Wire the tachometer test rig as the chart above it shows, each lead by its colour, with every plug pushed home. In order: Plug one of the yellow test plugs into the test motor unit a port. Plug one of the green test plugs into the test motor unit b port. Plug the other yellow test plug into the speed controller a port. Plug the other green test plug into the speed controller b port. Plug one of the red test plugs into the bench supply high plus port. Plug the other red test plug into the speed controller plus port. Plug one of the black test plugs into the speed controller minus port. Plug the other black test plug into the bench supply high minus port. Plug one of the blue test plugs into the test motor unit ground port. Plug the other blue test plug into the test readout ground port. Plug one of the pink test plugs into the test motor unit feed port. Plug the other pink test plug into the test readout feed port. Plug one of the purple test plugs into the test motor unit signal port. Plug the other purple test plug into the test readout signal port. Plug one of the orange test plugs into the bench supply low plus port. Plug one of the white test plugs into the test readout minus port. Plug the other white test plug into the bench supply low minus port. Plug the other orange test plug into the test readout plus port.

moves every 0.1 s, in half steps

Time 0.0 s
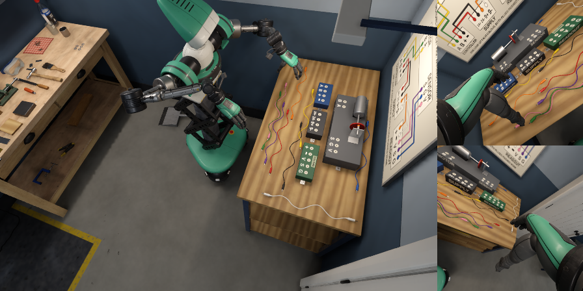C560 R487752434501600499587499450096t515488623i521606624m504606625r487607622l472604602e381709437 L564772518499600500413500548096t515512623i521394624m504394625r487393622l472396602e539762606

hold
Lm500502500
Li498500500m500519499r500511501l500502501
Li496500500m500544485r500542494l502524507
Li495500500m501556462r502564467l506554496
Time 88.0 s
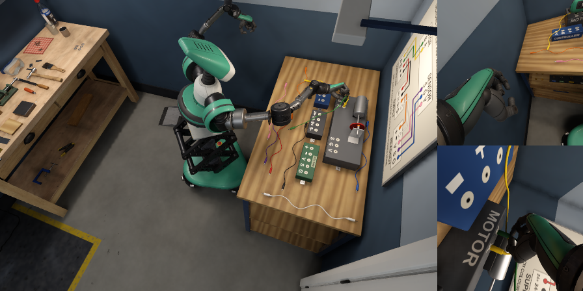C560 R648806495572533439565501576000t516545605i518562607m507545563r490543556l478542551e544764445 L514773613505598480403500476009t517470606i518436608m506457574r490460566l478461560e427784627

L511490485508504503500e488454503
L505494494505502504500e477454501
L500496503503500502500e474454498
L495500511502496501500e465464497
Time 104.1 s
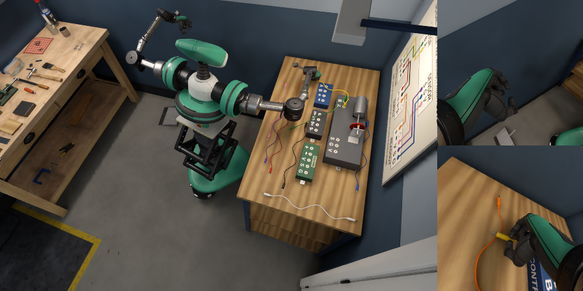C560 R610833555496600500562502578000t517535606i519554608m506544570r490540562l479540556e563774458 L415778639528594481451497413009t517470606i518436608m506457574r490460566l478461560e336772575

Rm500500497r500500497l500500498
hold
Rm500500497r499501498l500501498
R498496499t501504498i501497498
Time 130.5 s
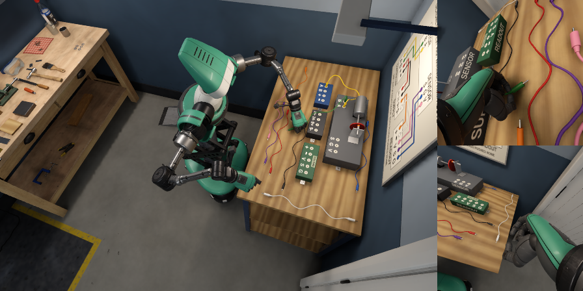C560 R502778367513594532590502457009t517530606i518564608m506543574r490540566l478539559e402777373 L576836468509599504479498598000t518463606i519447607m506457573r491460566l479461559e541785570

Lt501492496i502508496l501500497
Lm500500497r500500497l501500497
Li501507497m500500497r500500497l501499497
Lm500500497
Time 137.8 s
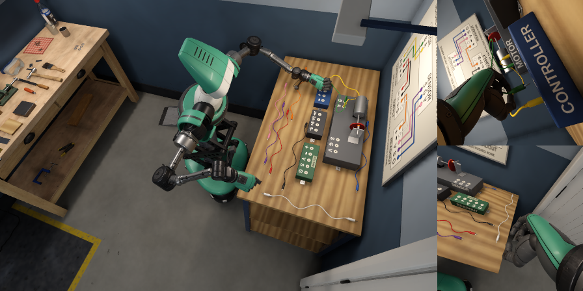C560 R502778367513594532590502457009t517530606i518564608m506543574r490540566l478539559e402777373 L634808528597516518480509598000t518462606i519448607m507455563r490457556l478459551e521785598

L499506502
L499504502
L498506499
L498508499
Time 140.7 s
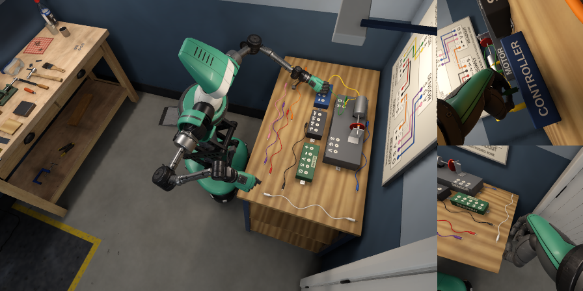C560 R502778367513594532590502457009t517530606i518564608m506543574r490540566l478539559e402777373 L632817528593534517480504598000t515460606i519450609m507454562r490457556l478459551e521783598

L492492497t504488493
L492474497
L492474497500500500500
hold
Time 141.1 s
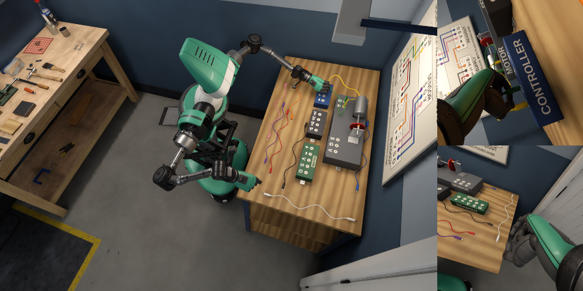C560 R503778367513594532590503457009t517530606i518564608m506543574r490540566l478539559e403777373 L632816528592535518480504598000t516459606i519450609m507455563r490457556l478459551e521781598

hold
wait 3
Lt503490494i502509492m500500501l500500501
Lt502497497i500501496m500501505r500500503l501502502
Lt502506501i499491498m500501509r501504506l501502505
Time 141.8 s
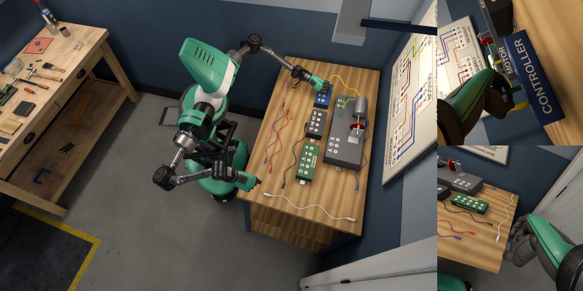C560 R502778367513594532590502457009t517530606i518564608m506543574r490540566l478539559e402777373 L632815528592535518480504598000t516459606i519450609m507455564r490457557l478459551e521781598

Lt502509500i499488499m500501510r501504507l501502508
Lt502509501i499489499m499500508r500502506
Lt500506500m499500506r500500504
Lt500502500i500498500m500500503
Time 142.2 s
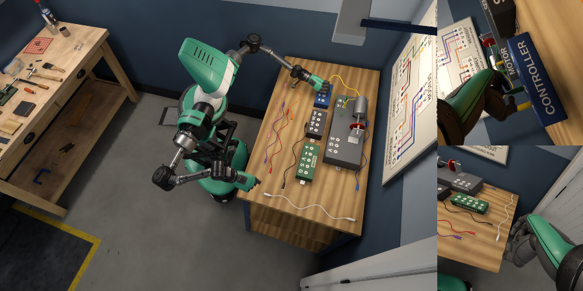C560 R502777367513594532590502457009t517530606i518564608m506543574r490540566l478539559e402777373 L631814528592534517480504598006t518468607i518437608m506457574r490460565l479461559e521781598

Li500501500m500500501
L498496499
L494490498m500499499
L491488499
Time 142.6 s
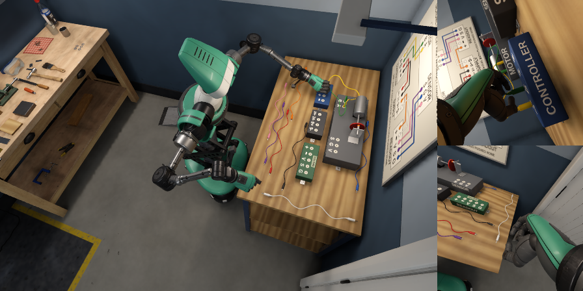C560 R502778367513594532590502457009t517530606i518564608m506543574r490540566l478539559e402777373 L630813527592534517480504598007t518469606i518437608m506457575r491460565l479461559e520781598

L488494499497500500500
L491500499
L496502499
hold
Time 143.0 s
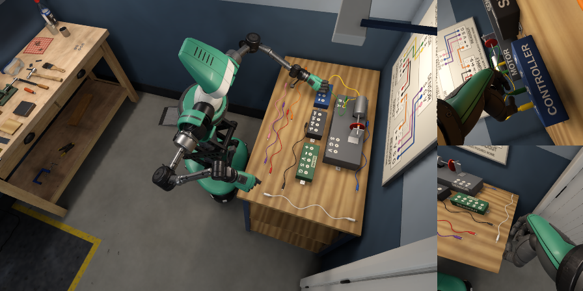C560 R502778367513594532590502457009t517530606i518564608m506543574r490540566l478539559e402777373 L629813527592535517480505598007t518469606i518437608m506456574r491460565l479461559e520781599

hold
Lt500498500i500503500
Lt500495500i500505500
hold
Li501505500
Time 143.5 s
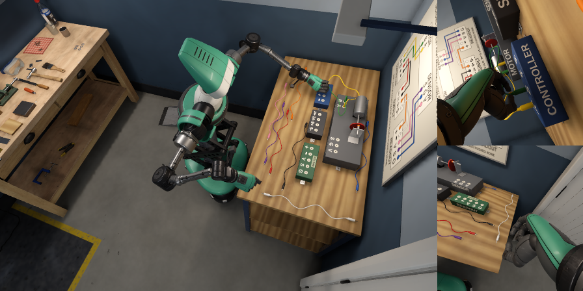C560 R502778367513594532590502457009t517530606i518564608m506543574r490540566l478539559e402777373 L629813527592535517480505598001t518465607i518441608m506456574r491460565l479461559e520781599

Li501505500
Lt500499500i501505500
Lt500498500i500505500
Lt500497500
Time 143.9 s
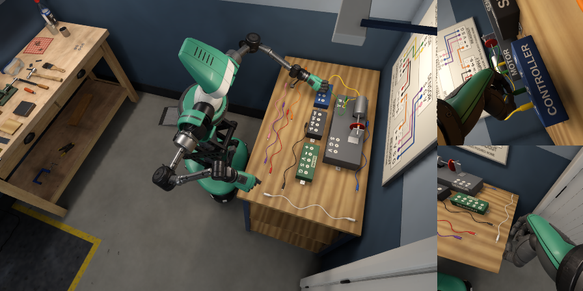C560 R502778367513594532590502457009t517530606i518564608m506543574r490540566l478539559e402777373 L629813527592535517480505598000t518463607i519447608m506456574r491460565l479461559e520781599

Lt500500499i500501500
Lt501498497i501504497
Lt501493495i502508494m500500497r500500498l500500498
Lt501490494i502510493r500500497l501500497
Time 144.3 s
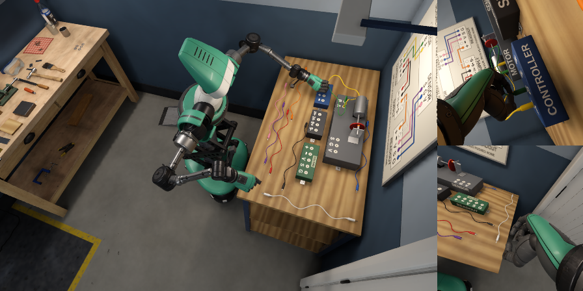C560 R502778367513594532590502457009t517530606i518564608m506543574r490540566l478539559e402777373 L629813527592535517480505598000t518464606i520447608m506456572r491460564l479461558e520781599

Lm500500497
Lt501489494i501511493m500500497r500500497l501499497
Lm500500497r500500497
Lm500500497l500500498
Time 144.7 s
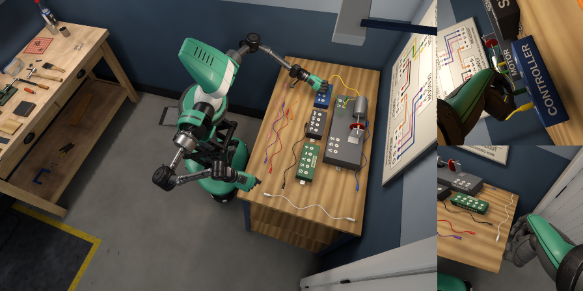C560 R502778367513594532590502457009t517530606i518564608m506543574r490540566l478539559e402777373 L629813527592535517480505598000t518463606i520447608m506456569r491460561l479460555e520781599

Lm500500497r499500497l500500498
Lt501491496i501508495r500500498
Lt500497499i500503499m500500501r500499500l500499500
Lt500501500i499500500r500500502l500500501
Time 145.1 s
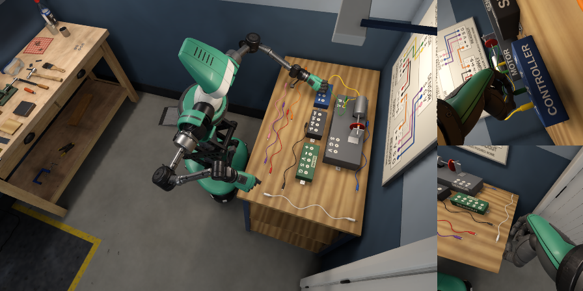C560 R502778367513594532590502457009t517530606i518564608m506543574r490540566l478539559e402777373 L629813527592535517480505598000t518461606i521450607m506456567r491460559l479460554e520781599

Lt500504501i499495502m500500503
L500498500t500509502i499488501m500500504r500500503l501501502
Lt500506501i498487501m500501504r500499504l501501503
Lt500503500i498491500m500500504
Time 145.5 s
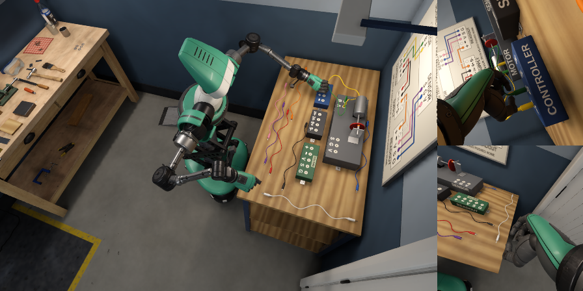C560 R502778367513594532590502457009t517530606i518564608m506543574r490540566l478539559e402777373 L629813527592535517480505598007t518469607i519438608m506456572r491460563l479461557e519781599

Li499498500r499500503l500500502
L500500500m500500502l500500502
L502504501r500500502
L504508505r500500501
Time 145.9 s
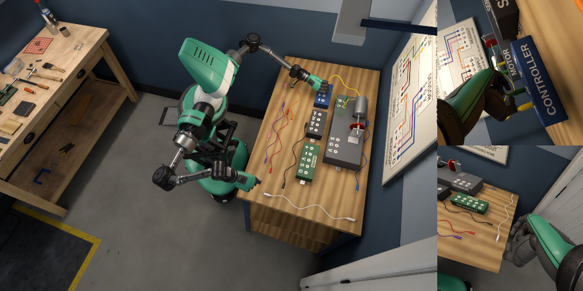C560 R502778367513594532590502457009t517530606i518564608m506543574r490540566l478539559e402777373 L629813527592535517480505598006t518469607i518437608m506457574r490460566l479461559e520781599

L505508506502502501500l500500501
L504504505
L502500501
hold
Lt500497500i500503500
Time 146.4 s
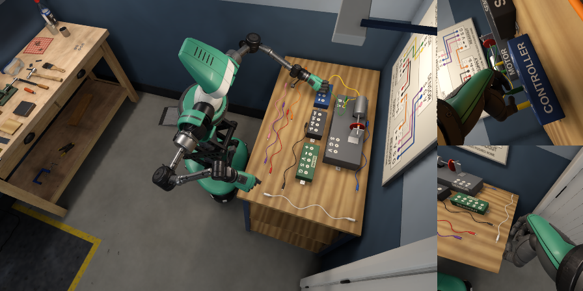C560 R502778367513594532590502457009t517530606i518564608m506543574r490540566l478539559e402777373 L630814528592535516481504598006t518468607i518438608m506457574r490460566l479461560e520781599

Lt500495500i500505500
Li500505500
Li501505500
Li501506500
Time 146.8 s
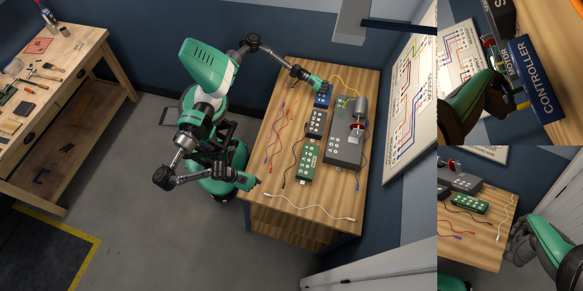C560 R502778367513594532590502457009t517530606i518564608m506543574r490540566l478539559e402777373 L630814528592535516481504598000t518464607i519443609m506457574r490460566l479461560e520781599

Lt500499500i500500499
Lt500502500i500501499
Lt500498498i501505497m500500499r500500499l500500499
Lt501494496i502509496m500500497r500500497l501500497
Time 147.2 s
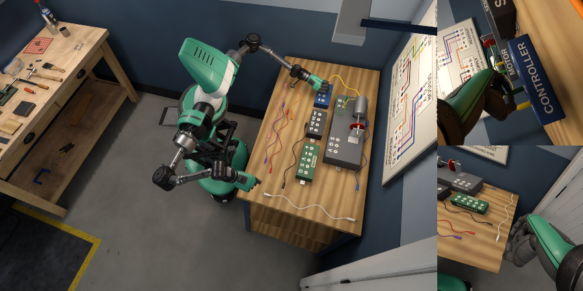C560 R502778367513594532590502457009t517530606i518564608m506543574r490540566l478539559e402777373 L630814528592535516481504598000t518464606i519444608m506457574r490460565l478461559e520781599

Lt501491494i502511494
Lm500500497r500500497l501499497
Lt501490494i502512493m500500497r500500497l501499497
Lt501493497i502509496m500500497
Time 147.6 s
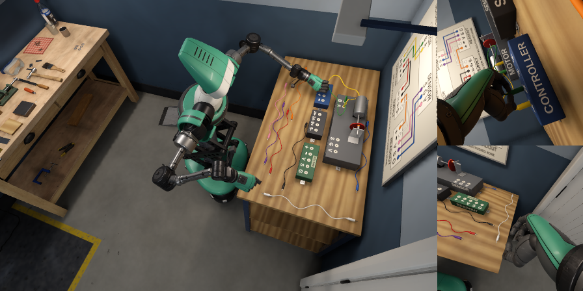C560 R502778367513594532590502457009t517530606i518564608m506543574r490540566l478539559e402777373 L630814528592535516481504598000t518464606i519445608m507456570r490460561l479460555e520781599

Lt500496498i501506497m500500497r500500497l500500498
Lt500495498i501507497m500500497r500499497l500500498
Lt500494497i501508495m500500497l500500498
Lt500495497i501507496m500500497r500499497l500499498
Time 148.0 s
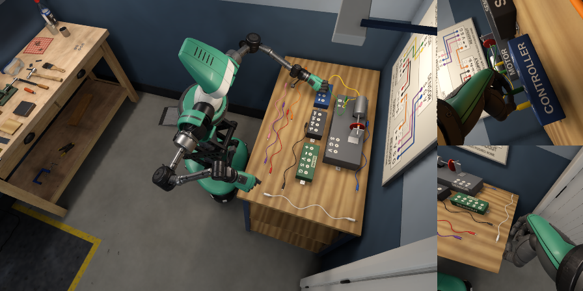C560 R502778367513594532590502457009t517530606i518564608m506543574r490540566l478539559e402777373 L630814528592535516481504598000t518464606i519445609m507456566r490459558l479460553e520781599

Lm500500497
Lt500494497i501508496m500499498r500499498l500499499
Lm500499498l500499499
L500502500t500495498i501506497r499499499
L500504500t501494497i502507496r499498499
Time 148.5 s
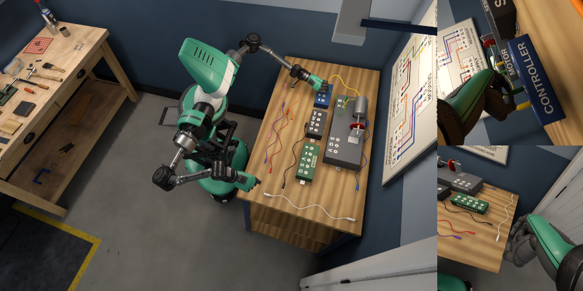C560 R502778367513594532590502457009t517530606i518564608m506543574r490540566l478539559e402777373 L630814528592535516481504598000t517464606i519445609m507455563r490458556l478458551e520781599

L498508499t501493496i502508495
L500512500t501492495i502509494
L500518500500500503500t501490495i501511493
L500524503i502512493
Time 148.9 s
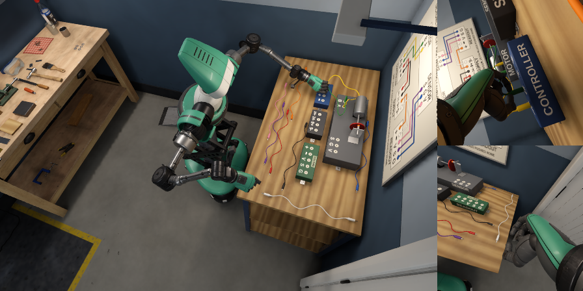C560 R502778367513594532590502457009t517530606i518564608m506543574r490540566l478539559e402777373 L630815527592535516481505598000t517464606i522445609m507455563r490457556l478458551e520781599

L500526503t502489494i501512492
L498530503501500506500
L499532504
L499536504501500506500
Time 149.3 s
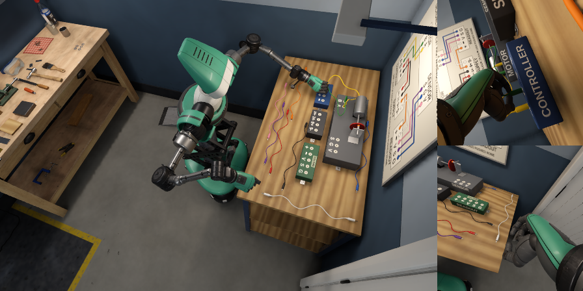C560 R501778366513594532590502457009t517530606i518564608m506543574r490540566l478539559e402777373 L629816527592536516481505598000t513464606i519445608m507455563r490457556l478458551e520781598

L499536504
L499526504
L501510506
L501496506
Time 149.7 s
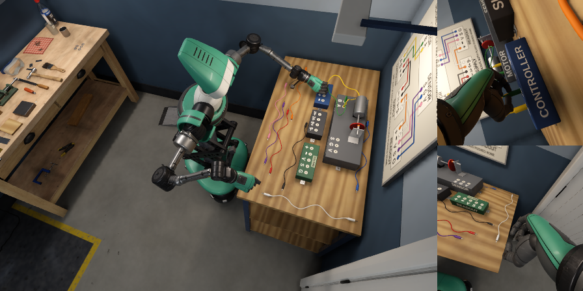C560 R502778366513594532590502457009t517530606i518564608m506543574r490540566l478539559e402777373 L629817527591538516481505598000t512464606i519445608m507455563r490457556l478458551e520781598

L501494506
L499496504
hold
hold
hold
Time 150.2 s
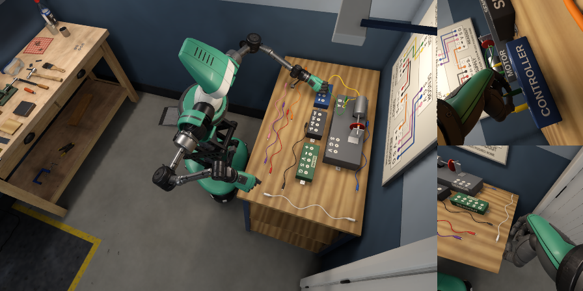C560 R502778367513594532590502457009t517530606i518564608m506543574r490540566l478539559e402777373 L630816527591538516481504598000t514464606i519446608m507455563r490457556l478458551e520781598

R509506521 Lt505489494i502510494m500500501r500500501l500500501
R518516543502498501500 L498498503t504495497i501504497m500501505r500501502l501502502
R532524565503498500500 L487492501t504501499i500496499m500501506r500502505l501503505
R538528580 L471486499t503503500i498494500m500502508r500502508l501502507
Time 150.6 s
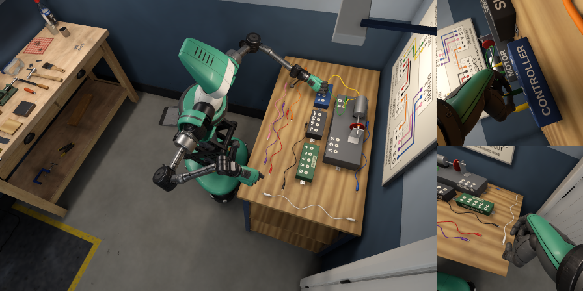C560 R507781377513594533591503458009t517530606i518564608m506543574r490540566l478539559e403776372 L628815528591538516481504598000t517465606i519443608m507457568r490459559l479461554e520780599

R541532589503498500500 L453476493i499494499m500500507
R542532592504498498500 L443468490500498503500i499496500r500501505
R544532592504498498500 L441462492500496507500t500504500i499496500m500500502r500500502l500500502
R544532592502498497500 L447460498499492512500t500503500m500500501
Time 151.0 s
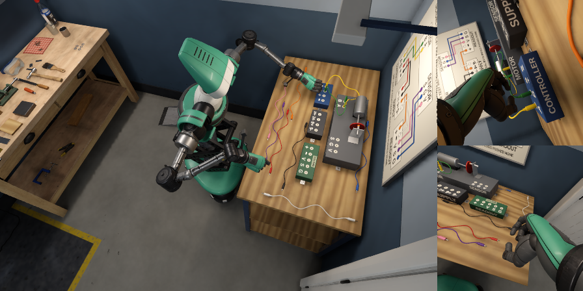C560 R516788396513593535591503459009t517530606i518564608m506543574r490540566l478539559e409774370 L616808526590541518479504598006t517469606i518437608m507457574r490460565l479461559e514778603

R544534592503498500500 L457466508496486519500r500500501
R544534592504498498500 L467472515494482525500
R546532593504498498500e570478482 L471476519493480527500
R544532592e577472487 L475476521492478529500e498488503
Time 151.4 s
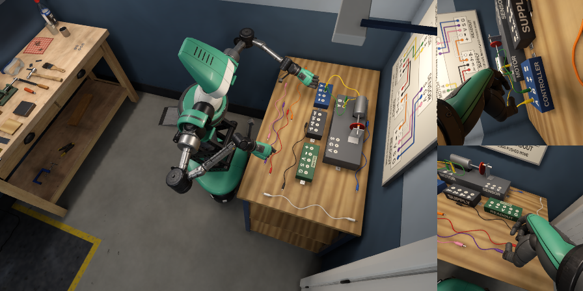C560 R526795416513592537592503461009t517530606i518564608m506543574r490540566l478539559e421770366 L609803529578556526466504594008t517470606i518436608m507457574r490460566l478461560e511775605

R544532592501498498500e586472491 L473476520492478529500
R544534592502498497500e592476496 L474480518490480530500
R544532592504498498500e599478503 L476476520489480529500
R544532592504498498500 L476478520487478528500
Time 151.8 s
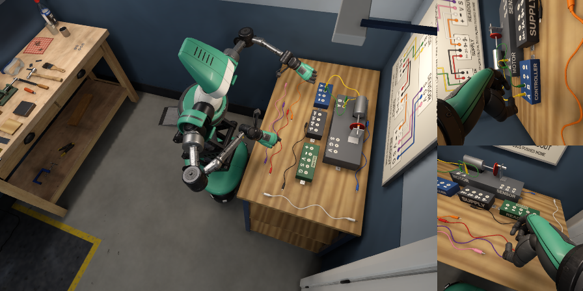C560 R535802435513591539593503462009t517530606i518564608m506543574r490540566l478539559e441765366 L602800534560574531452502588008t517470606i518436608m507457574r490460566l478461560e511774605

R544532592504498498500 L473478520486478527500
R544532592 L473474520486478527500
R543532591503498500500 L473478520484478525500
R544532592504498498500e603496548 L474476518482478524500
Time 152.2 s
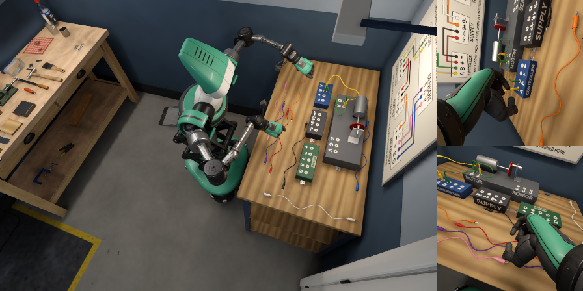C560 R544809455513590541593503464009t517530606i518564608m506543574r490540566l478539559e464763371 L596795537540587530438502579008t517470606i518436608m507457574r490460566l478461560e511773605

R544532592504498498500e597500554 L475478521482478524500
R544532592e592506557 L475476521482478524500
R544534592503498500500e587514564 L475480521481478523500
R544532589504498498500e578516567 L475478521479478522500
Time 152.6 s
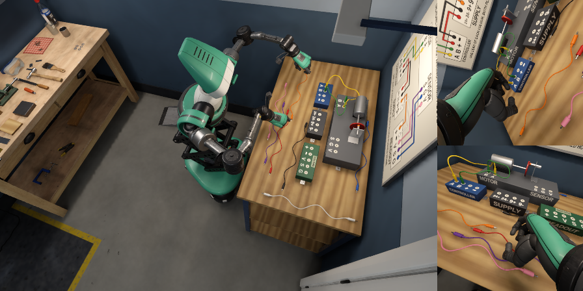C560 R553816475512589543594503466009t517530606i518564608m506543574r490540566l478539559e484764384 L589791541521595522426501568008t517470606i518436608m507457574r490460566l478461560e509771606

R540534581e568522567 L473478520480478520500
R535536568e554524559 L473478520479478519500
R526534546501500498500e535520543 L473478520476478520500
R516526526 L472476522476478520500
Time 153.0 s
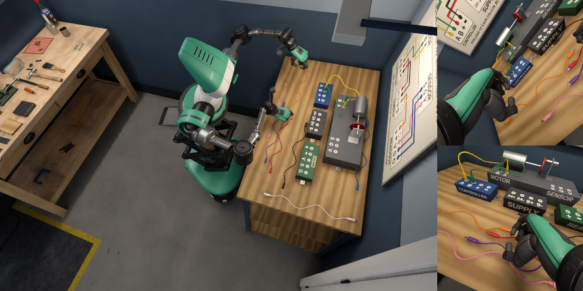C560 R560823488513589544594503467009t517530606i518564608m506543574r490540566l478539559e496768396 L583787545504600507416500555008t517470606i518436608m507457574r490460566l478461560e505771608

R506516509501500498500 L473478520477478518500
L473478520475478517500
L473478520474478516500
L472478522472478514500
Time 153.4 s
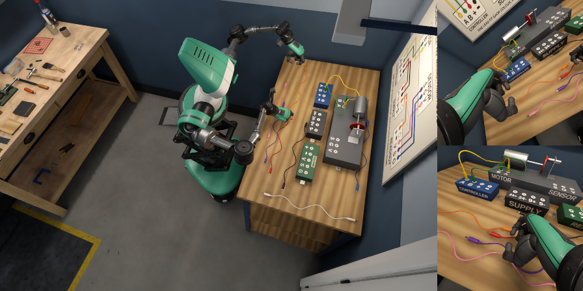C560 R560825488513589544594502467009t517530606i518564608m506543574r490540566l478539559e496769397 L577782549493599488409499541008t517470606i518436608m507457574r490460566l478461560e499771611

L473478520473478513500e469510512
L474480518475480511500
L479484515479484509500
L485488514484488508500
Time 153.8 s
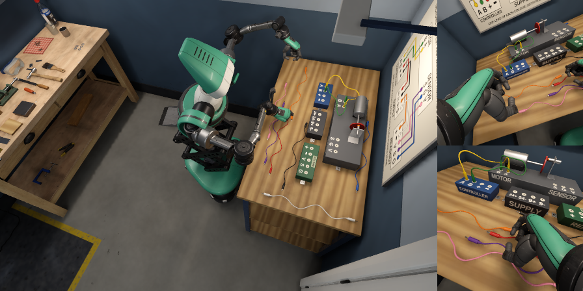C560 R560825488513589544594502467009t517530606i518564608m506543574r490540566l478539559e496769397 L572778552489595470404498529008t517470606i518436608m507457574r490460566l478461560e492773613

L491492509492492504500
hold
hold
hold
hold
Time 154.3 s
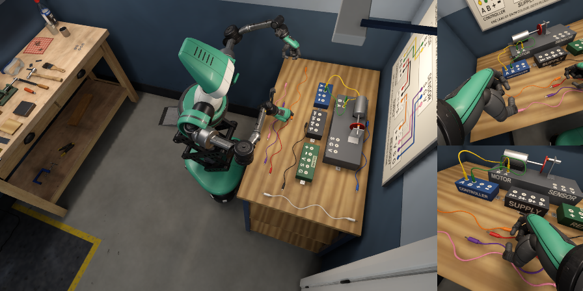C560 R560825488513589544594502467009t517530606i518564608m506543574r490540566l478539559e496769397 L571778552489594468404497526008t517470606i518436608m507457574r490460566l478461560e490773613

R508504513
R518510526
R526516539502502501500
R531520545e528512550 L500500500
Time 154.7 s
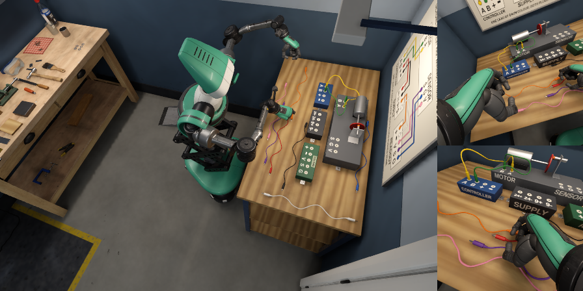C560 R564827494513589545594503466009t517530606i518564608m506543574r490540566l478539559e500771402 L571778552489594468404497526008t517470606i518436608m507457574r490460566l478461560e490773613

R529524541501502498500
R522526531501502498500
R510528517
R502530507
